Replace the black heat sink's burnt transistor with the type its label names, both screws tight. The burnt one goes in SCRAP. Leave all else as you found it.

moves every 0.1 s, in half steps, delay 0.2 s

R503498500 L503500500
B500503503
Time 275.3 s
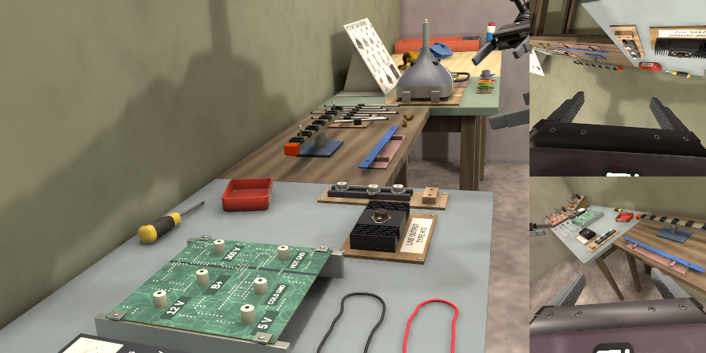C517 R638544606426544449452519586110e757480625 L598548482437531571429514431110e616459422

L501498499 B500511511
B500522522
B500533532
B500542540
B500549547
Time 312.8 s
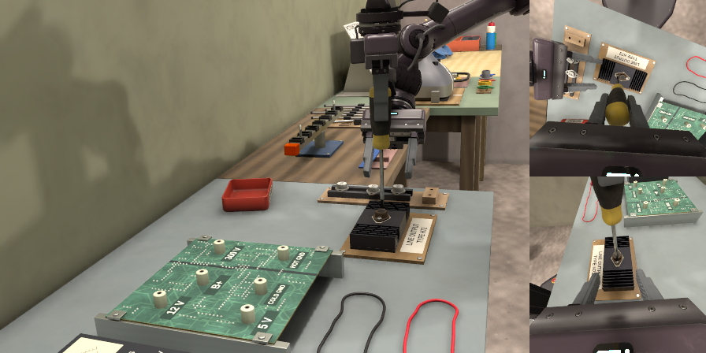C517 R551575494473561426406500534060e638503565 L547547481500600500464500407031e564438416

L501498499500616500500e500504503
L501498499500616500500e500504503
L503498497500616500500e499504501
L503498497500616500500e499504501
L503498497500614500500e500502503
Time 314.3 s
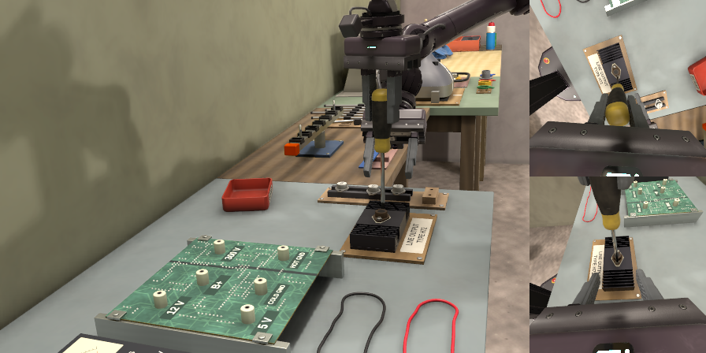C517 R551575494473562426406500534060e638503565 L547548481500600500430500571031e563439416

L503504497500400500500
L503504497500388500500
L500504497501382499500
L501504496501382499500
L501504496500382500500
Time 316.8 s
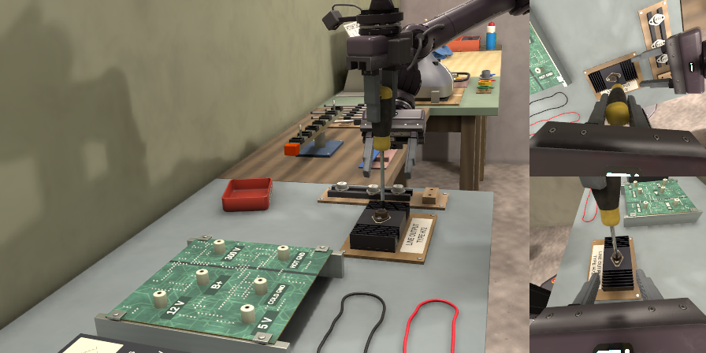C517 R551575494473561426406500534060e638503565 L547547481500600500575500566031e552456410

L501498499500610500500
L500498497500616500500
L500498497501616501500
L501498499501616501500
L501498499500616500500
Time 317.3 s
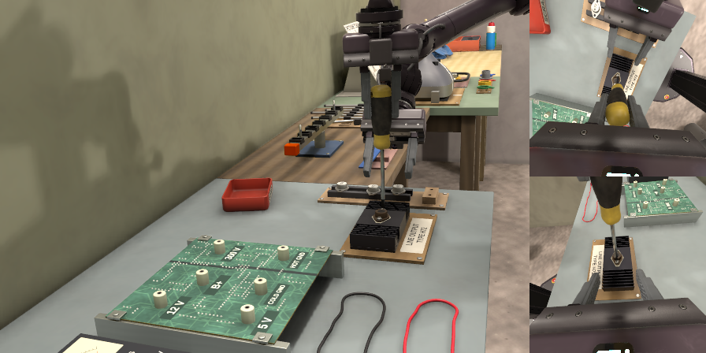C517 R551575494473561426406500534060e638503565 L547547481500600500596500474031e556448412

L501498499500616500500
L501498499501616501500e526468519
L503498497501616501500
L503498497500616500500e516486512
L503498497500616500500e504502507
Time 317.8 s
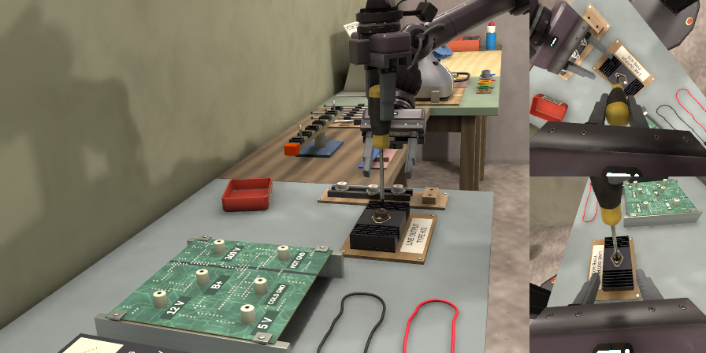C517 R551575494473561426406500534060e638503565 L547547481500600500507500400031e563438415

L500498497500618500500e499504504
L501498499500616500500e499504504
L503498500501616501500e499504504
L504498498501616501500e500504503
L503498497500616500500e502502504
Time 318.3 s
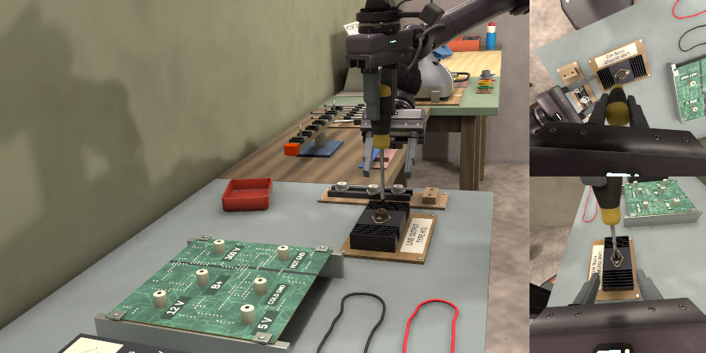C517 R551575494473562426406500534060e638503565 L547547481500600500420500441031e564437416

L501498496500618500500e502502504
L501498496500614500500e497504503
L503498497500604500500e492512500
L503500497500586500500e490516499
L503508497500552500500e490518502
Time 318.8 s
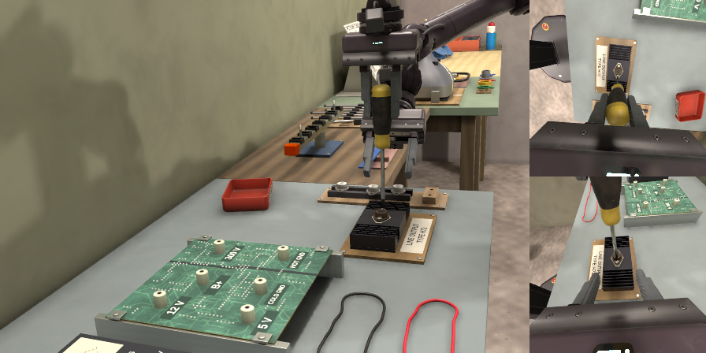C517 R551575494473561426406500534060e638503565 L547547481500600500411500545031e564437416

L501512499500512500500e489520503
L501508499500466500500
L501504499500428500500
L503504497500402500500
L500504497501386499500
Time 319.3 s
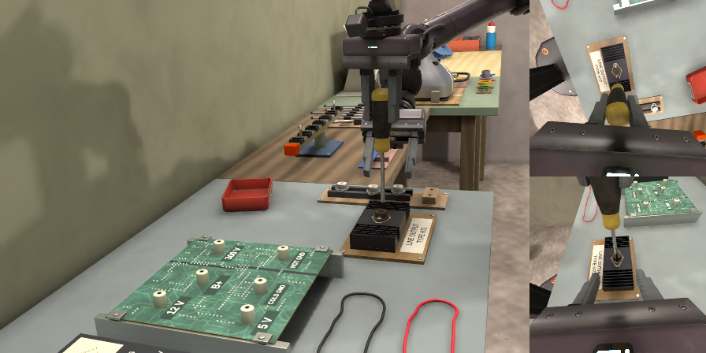C517 R551575494473561426406499534060e638503565 L547548481500600500417500556031e561441415

L500504497501382499500
L501504496500382500500
L501504496500382500500e487528496
L501504496500380500500
L501504496500380500500
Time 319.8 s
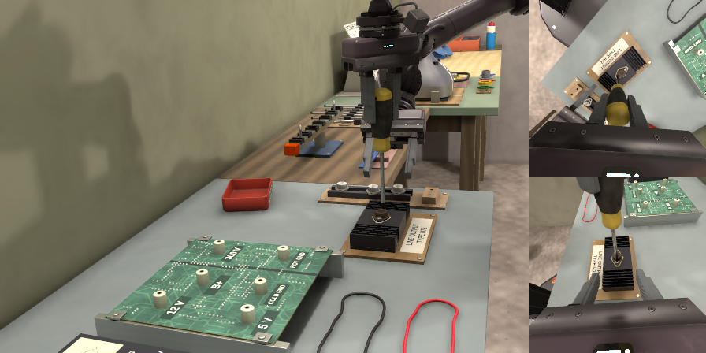C517 R551575494473562426406500534060e638503565 L547548481500600500411500455031e555450412

L501504496500382500500e494518500
L501504496500382500500e500504503
L503504497500382500500e502502504
L503504497500380500500e500506503
L501504496500380500500e500504503
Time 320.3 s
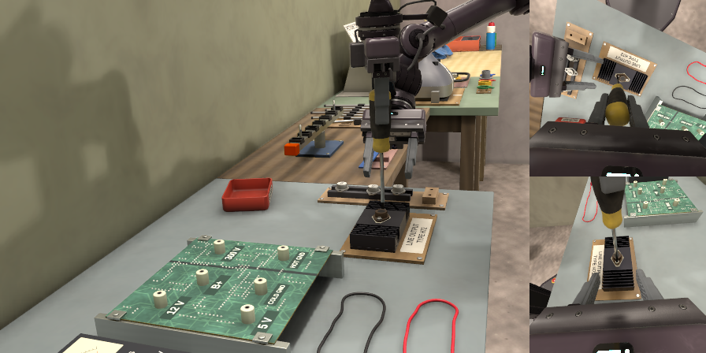C517 R551575494473562426406500534060e638503565 L547548481500600500513500401031e553455410

L501504496500382500500e502500504
L501504496500382500500e499506504
L503504497500380500500e500506506
L503504497500380500500e503498506
L503504497500382500500e500506506
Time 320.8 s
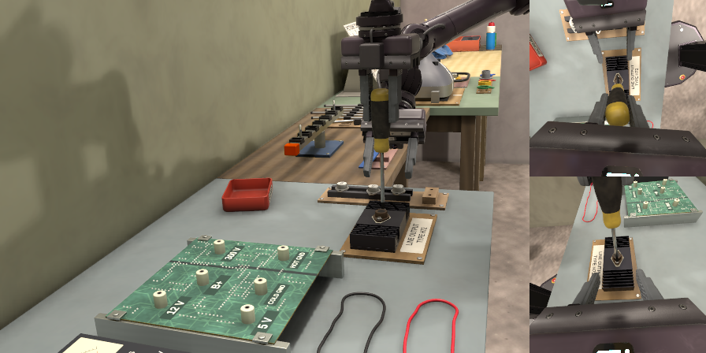C517 R551575494473561426406500534060e638503565 L547548481500600500591500459031e553455410

L503504497500384500500e499508504
L503504497500394500500e497510500
L503504497500410500500
L503504497500446500500
hold
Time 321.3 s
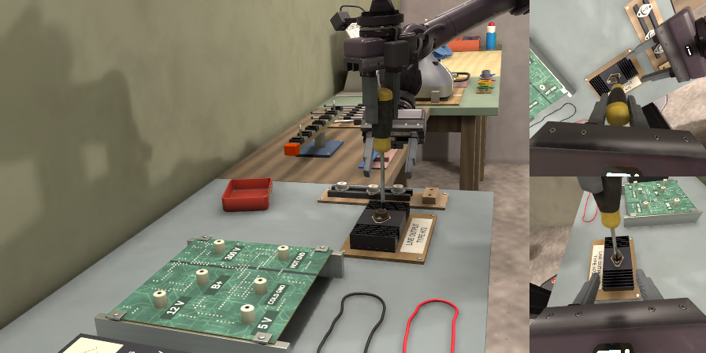C517 R551575494473561426406500534060e638503565 L547548481500600500581500558031e553455410

L501504496500496500500
hold
hold
L503496497e504490504
L503488497500506500500e510474507
L503486497500536500500e514466508
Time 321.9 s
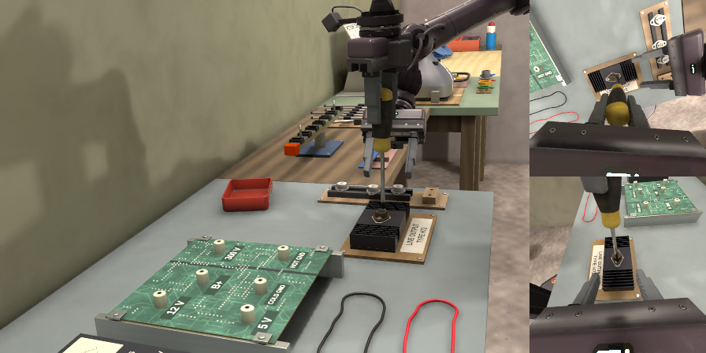C517 R551575494473561426406500534060e638503565 L547548481500600500571500570031e552457410

L503492497500572500500e514468511
L503498497500598500500e512478511
L500498497501610501500
L500498497501616501500
L500498497500616500500
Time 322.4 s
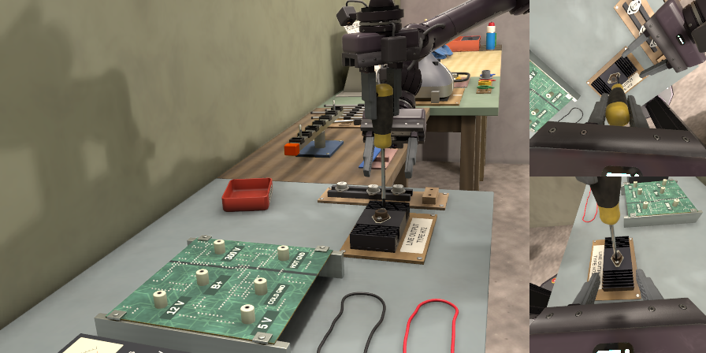C517 R551575494473561426406499534060e638503565 L547546481500600500596500528031e555450411

L501498499500616500500e523470519
L501498499501616501500
L501498499501616501500
L501498499500616500500e528472520
L501498499500616500500e520482516
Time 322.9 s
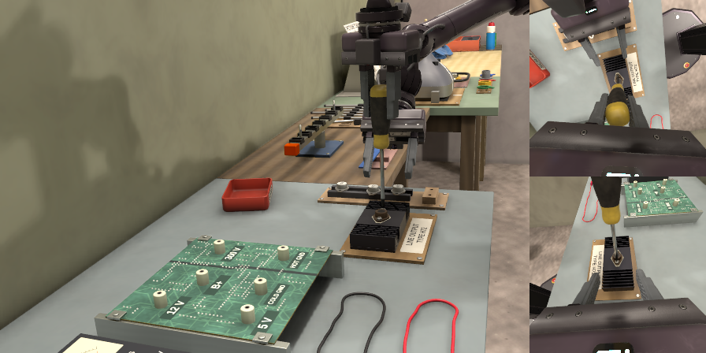C517 R551575494473561426406500534060e638503565 L547547481500600500559500419031e561440414

L503498497500616500500e506496508
L503498497501616501500e500502506
L501498499501616501500e500504503
L501498499500616500500e500504503
L503498497500618500500e499504504
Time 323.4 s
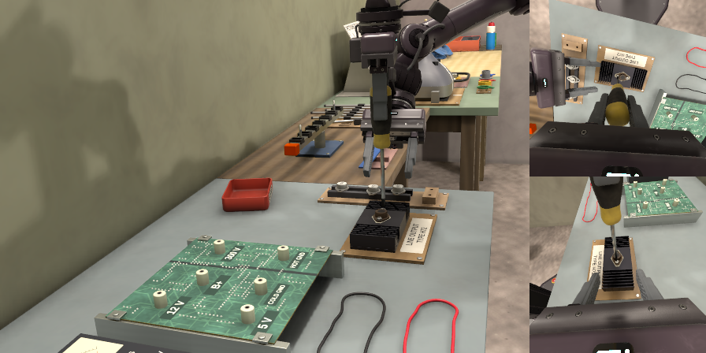C517 R551575494473561426406500534060e638503565 L547547481500600500463500407031e564437416

L503498497500618500500e499504504
L503498497500616500500e499504504
L503498497500616500500e500504503
L503498497500614500500e502502504
L501498499500604500500e494508500
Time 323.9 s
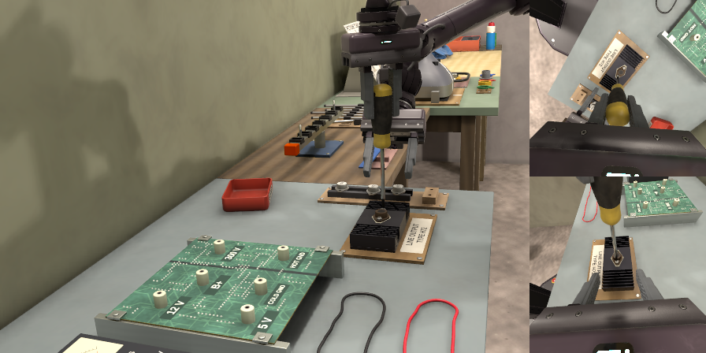C517 R551575494473561426406500534060e638503565 L547546481500600500400500504031e564437416

L503500497500588500500e492512500
L501508496500552500500
L501514499500510500500e487522502
L503510500500464500500e476536494
L503504497500428500500
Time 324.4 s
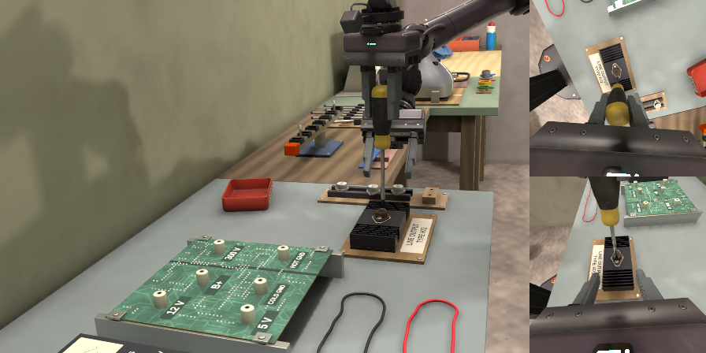C517 R551575494473562426406500534060e638503565 L547547481500600500429500570031e563438416

L501504496501402499500
L500504497501388499500
L500504497500382500500
L501504496500382500500e484532493
L501504496501382501500
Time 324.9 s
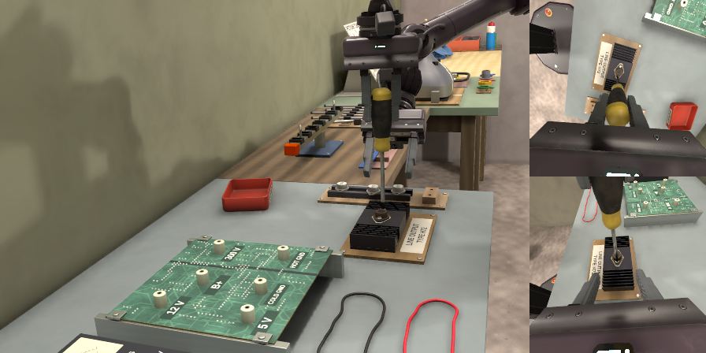C517 R551575494473562426406500534060e638503565 L547548481500600500400500509031e557447413

L501504496500380500500e487532496
L500504497500380500500
L501504496500382500500e496516502
L501504496500382500500e502500504
L501504496500380500500e502500504
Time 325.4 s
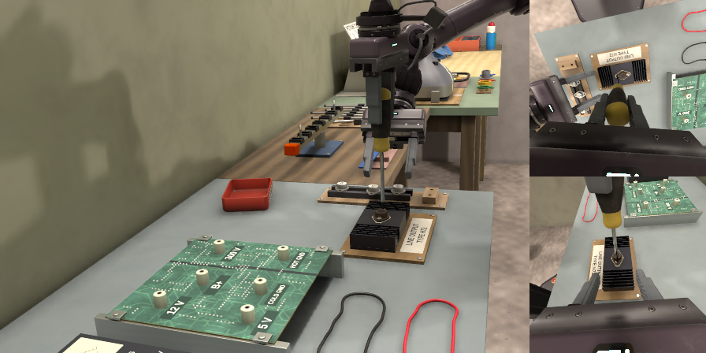C517 R551575494473562426406500534060e638503565 L547548481500600500449500414031e553455411

L503504497499380501500e502502504
L503504497500382500500e500504503
L501504496500382500500e499506501
L501504496500382500500e500504503
L503504497500382500500e503498506
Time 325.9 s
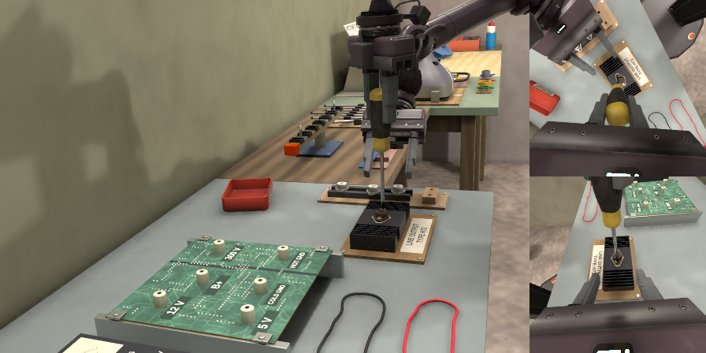C517 R551575494473561426406500534060e638503565 L547548481500600500555500417031e553455410

L503504497500380500500e499508504
L503504497500380500500e499506504
L503504497500384500500e502500504
L503504497500394500500e502502504
L503502497500410500500
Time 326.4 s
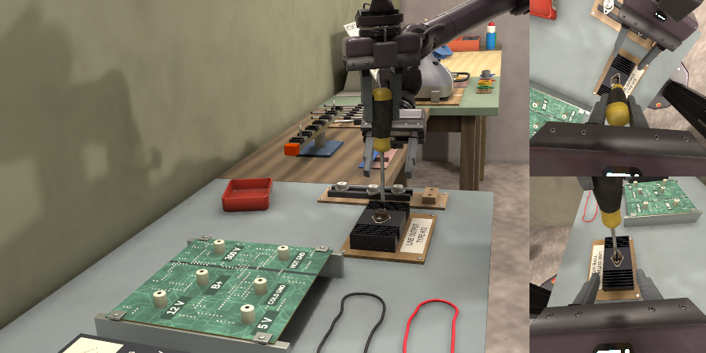C517 R551575494473562426406500534060e638503565 L547548481500600500599500514031e553455410

L503496497500446500500
L501488496500488500500
L501486496500534500500
L503492497500572500500e510476507
L503498497500596500500e514470511
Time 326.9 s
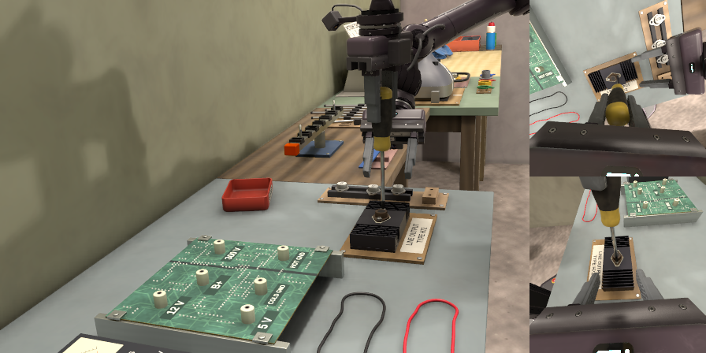C517 R551575494473561426406500534060e638503565 L547547481500600500573500569031e552456410

L501498499500610500500
L501498499500616500500
L501498499501616501500
L500498497501616501500
L501498496500616500500
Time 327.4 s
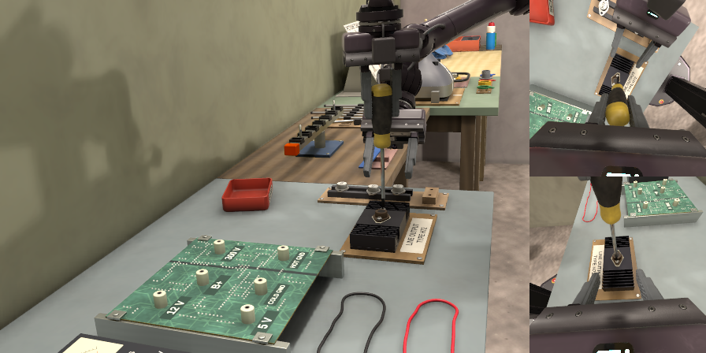C517 R551575494473561426406500534060e638503565 L547546481500600500596500474031e557447412

L503498497500616500500
L501498499500616500500e526468519
L501498499500616500500
L503498500501618501500e519482515
L501498499501616501500e506498505
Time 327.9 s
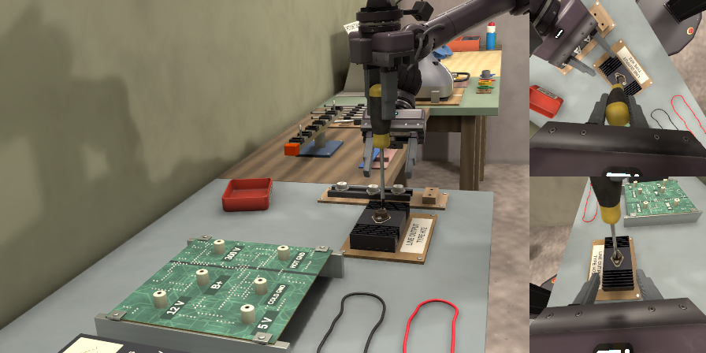C517 R551575494473561426406500534060e638503565 L546546481500600500519500402031e563438415

L500498497500616500500e500504503
L501498499500616500500e499504504
L503498497500616500500e502502504
L504498498500616500500e502502504
L504498498500618500500e500502503
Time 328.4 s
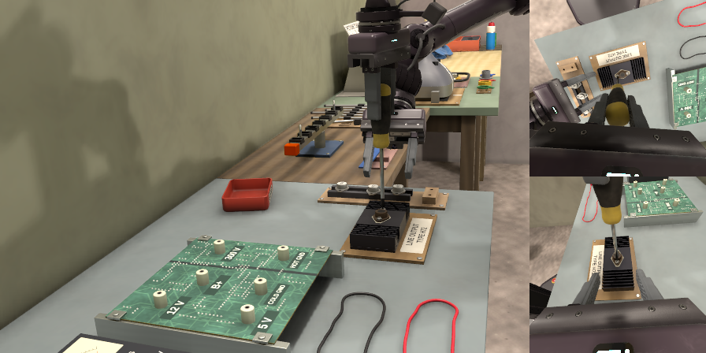C517 R551575494473562426406500534060e638503565 L547546481500600500427500432031e564437416

L503498497500618500500e500502503
L501498496500614500500e494508500
L501498496500604500500e493510499
L503500497500586500500e496508502
L503506497500550500500
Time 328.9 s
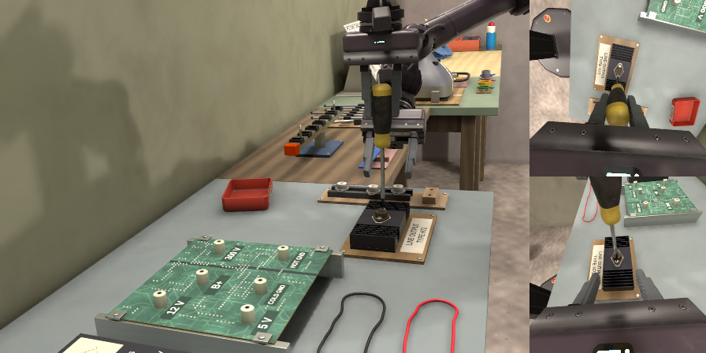C517 R551575494473561426406500534060e638503565 L547546481500600500411500545031e563438415

L501514499500518500500e490518505
L501510499
L503504497
hold
hold
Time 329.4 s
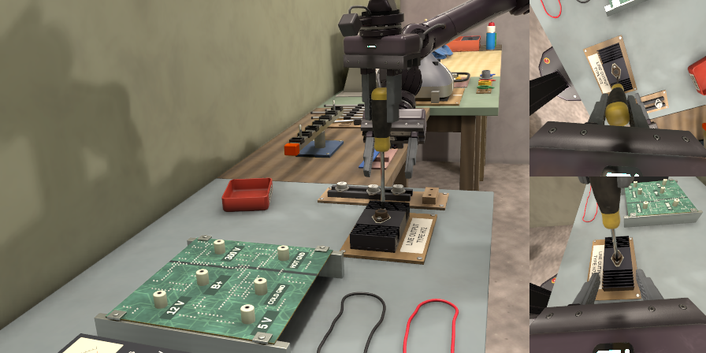C517 R551575494473562426406499534060e638503565 L547548481500600500430500571031e562440416

L503504497500462500500
L501504499500422500500
L500504497501400499500
L501504496501388499500
L501504496503382500500
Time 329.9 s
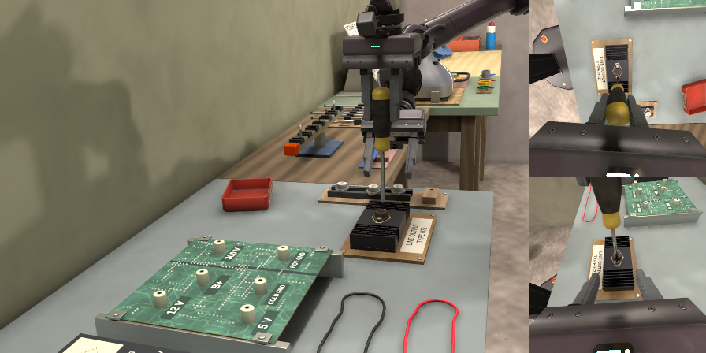C517 R551575494473561426406500534060e638503565 L547548481500600499405500530031e559444414

L501504496501382501500
L500504497500382500500
L500504497500380500500
L500504497500380500500e490526496
L501504496500380500500e496512499
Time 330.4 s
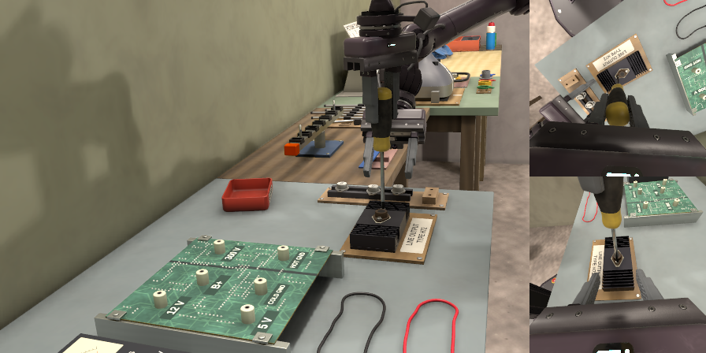C517 R551575494473561426406500534060e638503565 L547548481500600500423500436031e554452412

L501504496501380501500e500502500
L501504496501382501500e500504503
L501504496500382500500e500504503
L501504496500380500500e502500504
L501504496500380500500e502500504
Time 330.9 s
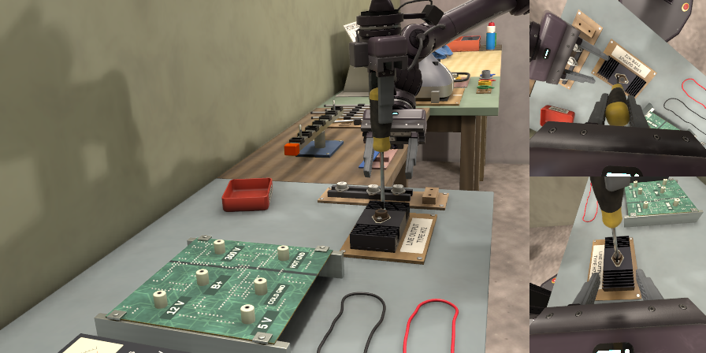C517 R551575494473561426406500534060e638503565 L547548481500600500524500403031e553455410

L501504496500382500500e499508504
L501504496500382500500e500506506
L503504497500380500500e500506506
L503504497500380500500e500506506
L503504497500384500500e500504506
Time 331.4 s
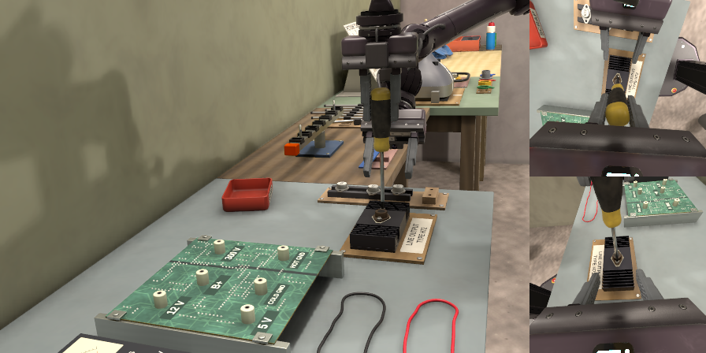C517 R551575494473561426406500534060e638503565 L547548481500600500598500480031e553454410

L503504497500394500500e500506506
L503504497500410500500
L501504496500446500500
L501504496
hold
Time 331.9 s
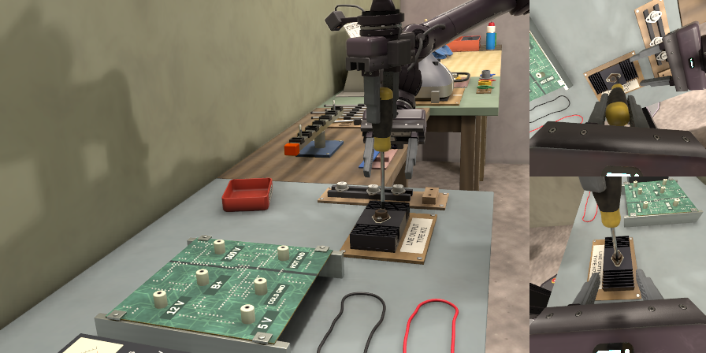C517 R551575494473561426406500534060e638503565 L547548481499600500574500568031e553456410

hold
L503494497e504490504
L503486497500504500500e510474507
L503486497500530500500e514466508
L503490497500562500500e514470508
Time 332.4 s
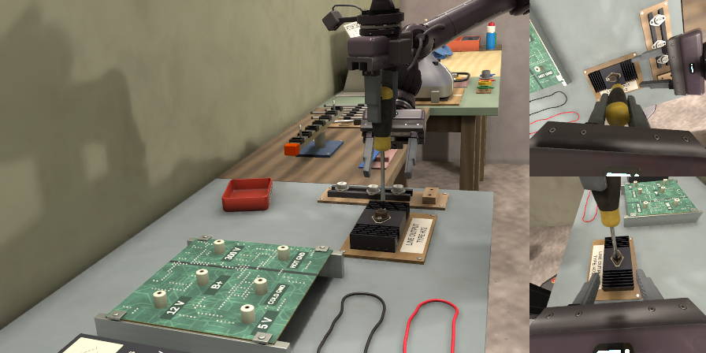C517 R551575494473561426406500534060e638503565 L547547481500600500572500569031e553454410

L501492496500590500500e512478508
L500492497500608500500
L500492497500616500500
L500492497500616500500
L500490497501616501500e523464511
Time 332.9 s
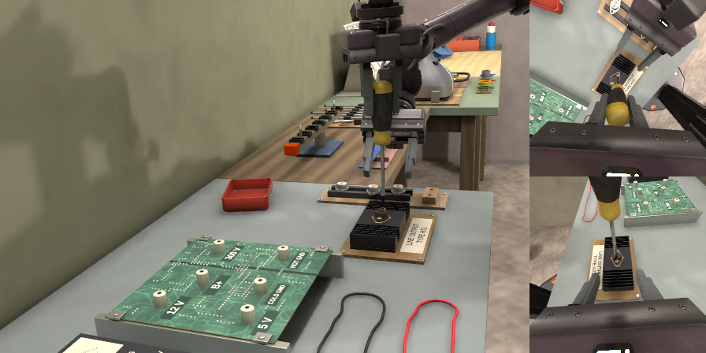C517 R551575494473562426406500534060e638503565 L547545481500600500600500501031e556448411

L501488496501616501500e527460512
L500490492500616500500e526464511
L498492487500616500500e524468509
L497494486500616500500e526470508
L495498485500616500500e527474509
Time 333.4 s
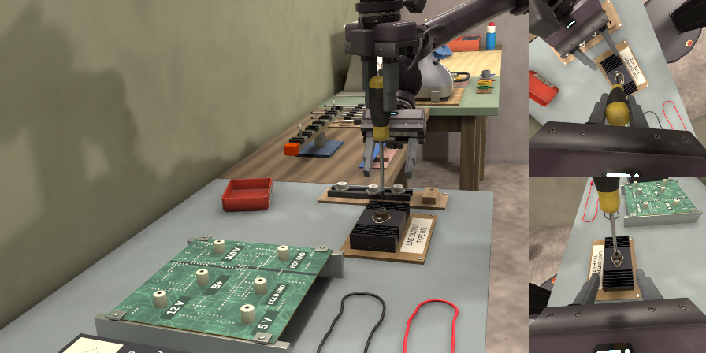C517 R551575494473561426406500534060e638503565 L546543480500600500544500410031e562437413

L495498485501616501500e519482507
L498498484500616500500e503494497
L497498486500616500500e496500496
L497500486500618500500e497500494
L498498487500616500500e497502494
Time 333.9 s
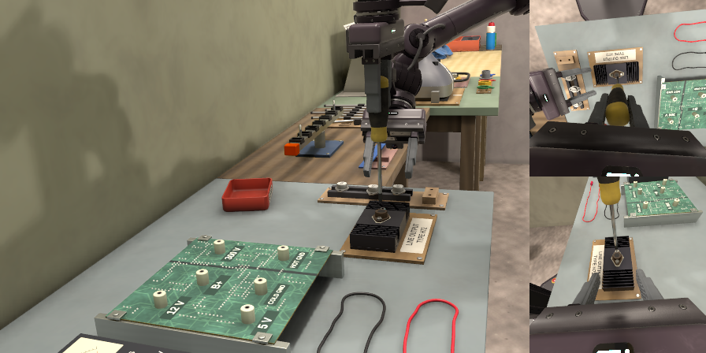C517 R551575494473561426406500534060e638503565 L545543476500600500430500428031e567431413

L500498489500616500500e496502496
L500500492500616500500e493506496
L501504493500618500500e491510497
L501504496500618500500e493510502
L501502496500614500500e494506503
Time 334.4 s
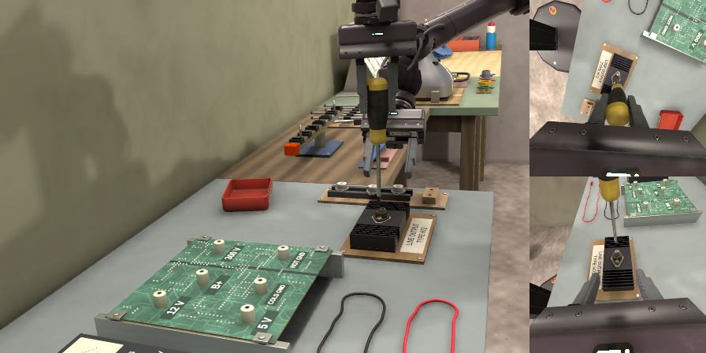C517 R551575494473561426406500534060e638503565 L544543474500600500402500521031e567431412

L501502496500598500500e489512498
L501502496500576500500
L503500497500544500500e499504504
hold
L501498499500502500500
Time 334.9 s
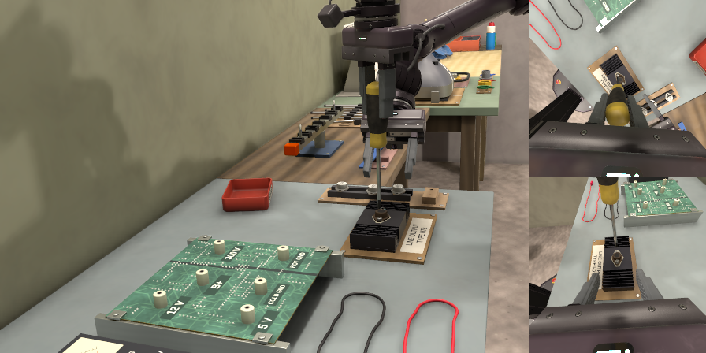C517 R551575494473561426406500534060e638503565 L544544473500600500455500589031e565432411

hold
hold
L503508497
L503516497e487520502
L503516497e483524501
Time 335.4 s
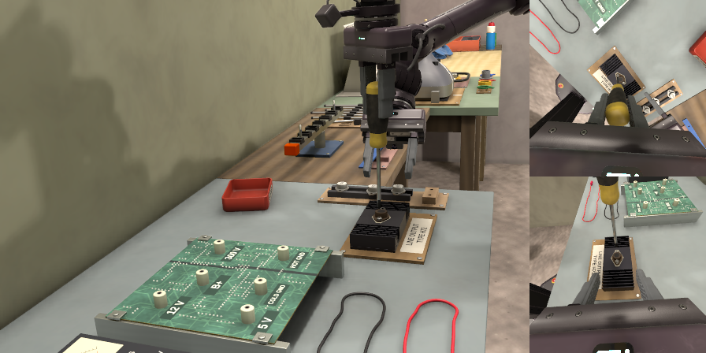C517 R551575494473562426406500534060e638503565 L544544474500600500458500591031e565432411

L501512499e487520502
L501512499
L503512497500496500500
L503508497500470500500
L503508497500438500500
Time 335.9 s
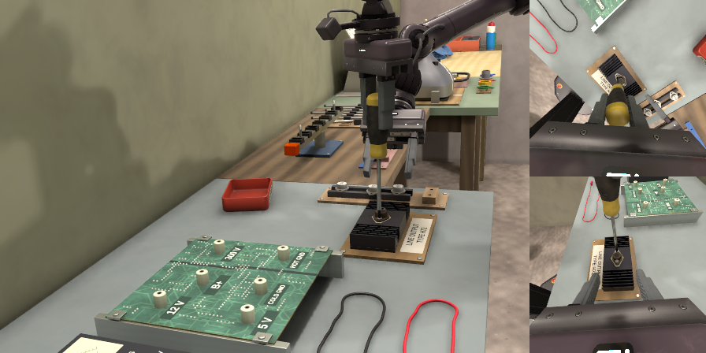C517 R551575494473562426406500534060e638503565 L544549474500600500457500590031e562437411

L501508496501408499500
L501508496501390499500
L503506497501384499500
L503506497500382500500
L503506497500382500500
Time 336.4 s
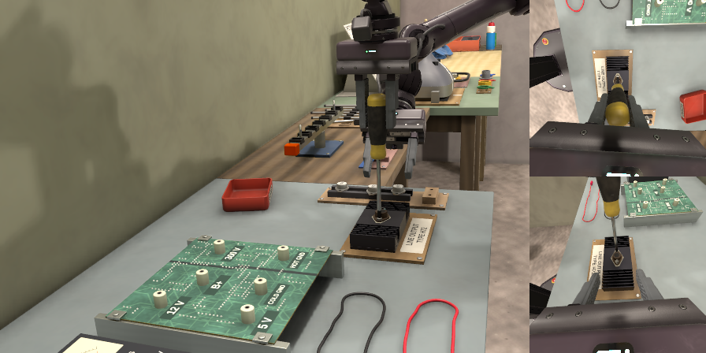C517 R551575494473562426406500534060e638503565 L544549474500600500407500537031e557442408

L503506497500382500500
L501506496503382500500e487526493
L501506496503382500500
L503506497500382500500
L503506497500382500500e490530496
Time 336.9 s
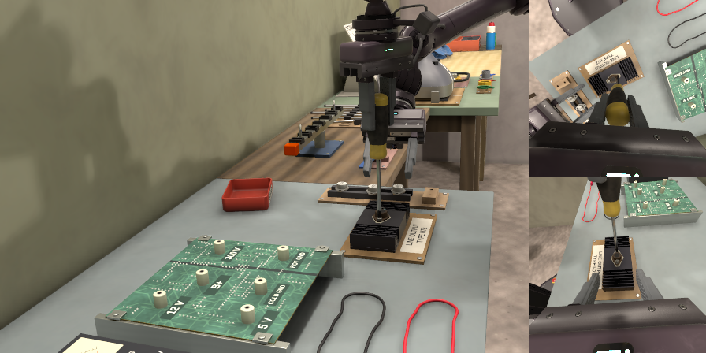C517 R551575494473562426406499534060e638503565 L544549474500600500427500432031e553450405

L501506496501382499500e496514499
L503506497501382499500e499508501
L503506497500382500500e500504506
L503506497500382500500e500504506
L503506497500382500500e500502503
